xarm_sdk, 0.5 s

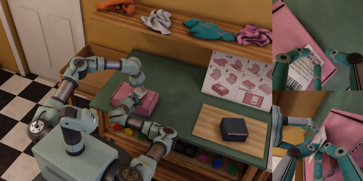R 603 105 109, 96 13 -26, -25 -4 -97, 0, tips 0 -7 146, 6 5 145, -6 5 146. L 694 127 114, 40 2 -92, 92 3 40, 39, tips 0 28 146, 24 -14 147, -24 -14 147. Base. Camera -351 -490 1237, 61 38 -69, 54 -84 2
right.set_servo_cartesian([603.1, 105.2, 109.2, -104.8, -0.2, -82.1])
right.set_gripper_position(0)
right.move_thumb(0.0, -6.6, 146.3)
right.move_index(5.7, 4.7, 145.4)
right.move_middle(-5.6, 4.7, 145.7)
left.set_servo_cartesian([693.6, 126.9, 114.4, 156.4, -0.1, 92.0])
left.set_gripper_position(236)
left.move_thumb(0.0, 28.0, 146.4)
left.move_index(24.0, -13.5, 146.6)
left.move_middle(-23.8, -14.0, 146.7)
base.move(0.0, 0.0, 0.0)

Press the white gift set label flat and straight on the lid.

right.set_servo_cartesian([602.3, 106.3, 105.3, -105.1, -0.2, -82.0])
right.set_gripper_position(10)
right.move_thumb(0.0, 6.9, 139.5)
right.move_index(-8.0, -4.6, 135.6)
right.move_middle(9.2, -4.7, 135.6)
left.set_servo_cartesian([692.7, 120.1, 89.1, 156.2, 0.1, 92.1])
left.move_thumb(0.0, 27.6, 146.5)
left.move_index(24.2, -13.7, 146.7)
left.move_middle(-24.0, -14.2, 146.8)
base.move(-0.1, -0.2, 0.0)
